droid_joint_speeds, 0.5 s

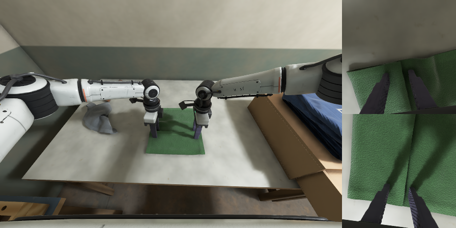R joints 98 23 -123 87 -76 63 -31, 471 -129 818, -8 0 -100, 100 -3 -8, 41. L joints 86 19 -105 80 93 -75 144, 477 81 818, -9 0 -100, 99 -12 -9, 41. Torso joints 367. Base. Head 0 49. Camera 148 0 1334, 66 0 -75, 0 -100 0

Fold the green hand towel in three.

[0.01, 0.01, -0.01, 0.05, -0.01, -0.01, 0.03, 0.83, 0.00, 0.02, -0.01, 0.06, -0.02, 0.01, 0.05, 0.75, 0.000, 0.000, 0.000, 0.000, 0.00, 0.00]
